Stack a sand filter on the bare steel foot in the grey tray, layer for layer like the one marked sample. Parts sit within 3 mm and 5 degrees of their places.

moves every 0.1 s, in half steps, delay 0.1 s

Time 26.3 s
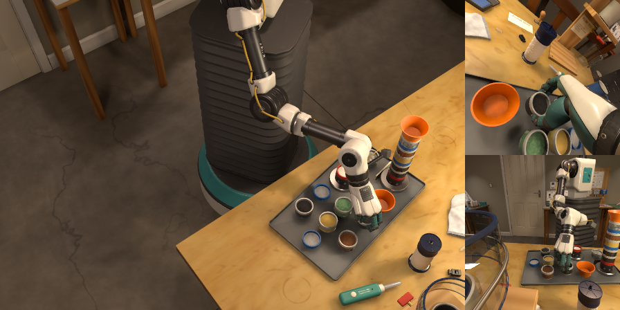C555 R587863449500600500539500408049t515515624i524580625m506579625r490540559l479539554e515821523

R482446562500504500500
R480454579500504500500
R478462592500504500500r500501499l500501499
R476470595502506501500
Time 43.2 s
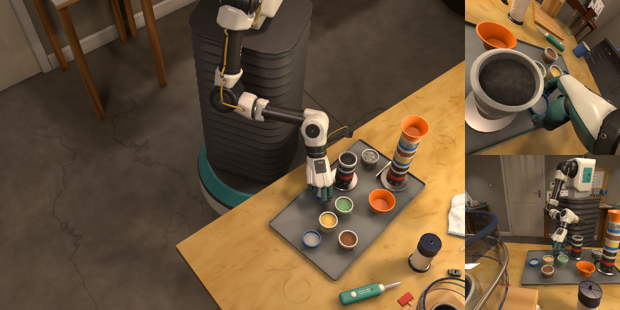C555 R558873476501600500515500401049t515515624i524580625m506580625r490540561l479539555e483830541

R503444504499502502500l500500498
R505424503r500501497l500501498
R507410504
R508402506
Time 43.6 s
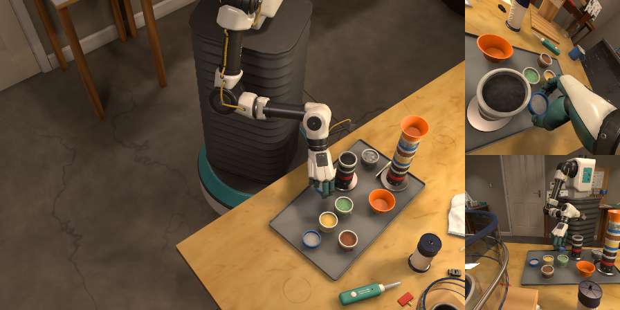C555 R558862476500600499514499401049t515515624i524580625m506580625r490541558l479540553e484829537

R513400509r499501499l500501499
R520406514
R529424522
R541444530r500501499l500501499
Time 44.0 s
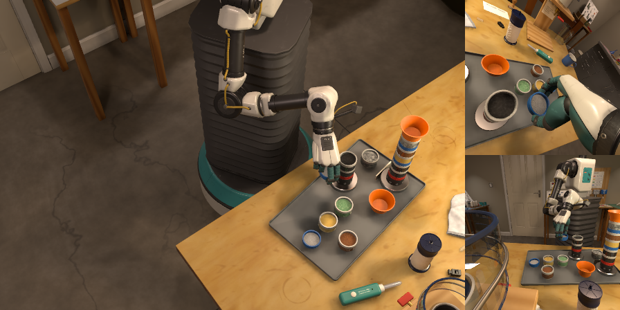C555 R561843478500600499514499401049t515515624i524580625m506580625r490542557l478541552e492828534

R550464534
R552480538
R549494536
R540504532
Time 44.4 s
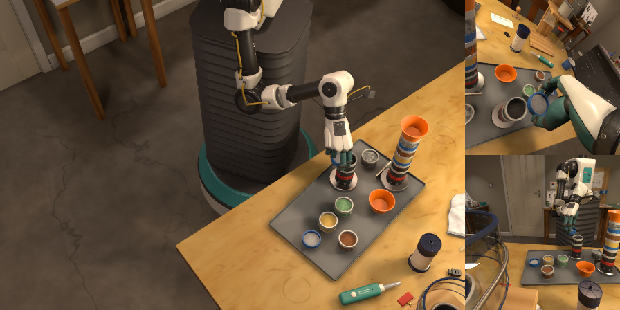C555 R571837485500600500514500401049t515515624i524580625m506580625r490542556l478542551e509831544

R527508523
R515506514
R509502509
R504500505
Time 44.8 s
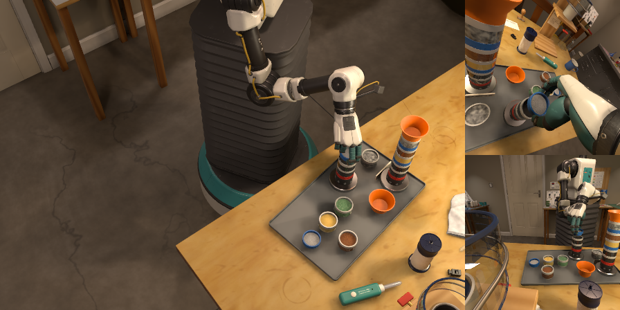C555 R576839489500600500514500401049t515515624i524580625m506580625r490542556l478542551e514832550

hold
hold
hold
R498510504
R500520504
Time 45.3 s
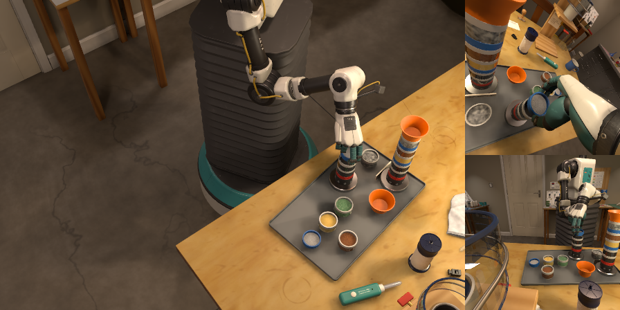C555 R576840489500600500514500401049t515515624i524580625m506580625r490542556l478542551e514832550

R500522504
R500514504
R498510504
R499508502
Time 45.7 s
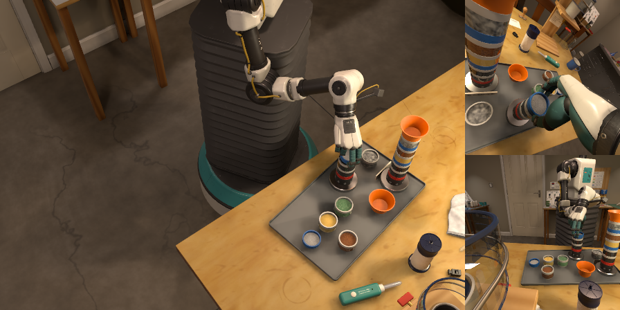C555 R576844489500600500514500401049t515515624i524580625m506580625r490542556l478542551e512832552

R497504501
R493500501
R495500502
R499502502
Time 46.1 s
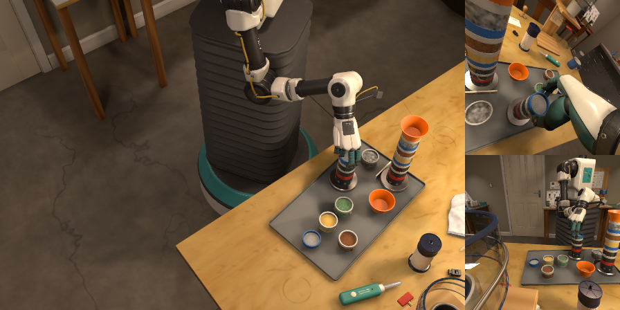C555 R575845489500600500514500401049t515515624i524580625m506580625r490542556l478542551e511833551

R504502502
R504502502
hold
hold
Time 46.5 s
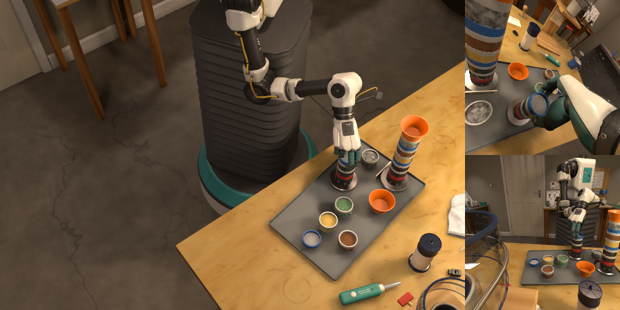C555 R576845489500600499514499401050t515515624i524580625m506580625r490543556l478542551e511832552

R501502503t500511499i499494500m500495500r500501500
Rt500504500i500498500m500498500r500501500
Rt500499500i500501500m500501500r500499500
Rt500497500i500503500m500503500r500499500
R499496502t500495500i500505500m500505500
R494486499t501491500i500508500m500508500r500499504l501498502
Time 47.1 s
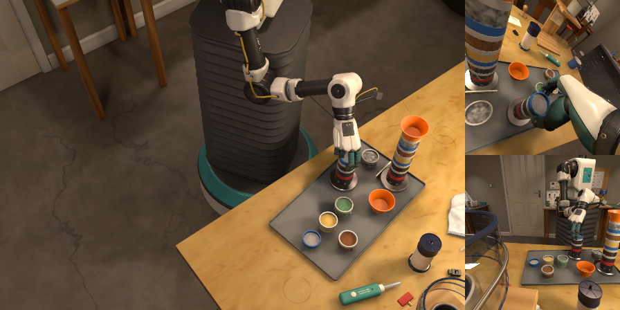C555 R576846489500600500514500401056t514512624i524583625m506583625r490542556l478542551e511833552

R480478490500498500500t501493500i500505500m500505500l500499503
R467478481500496500500t500497500r500499507l501498505
R457486465
R454496449i499499500r500500504l500500502
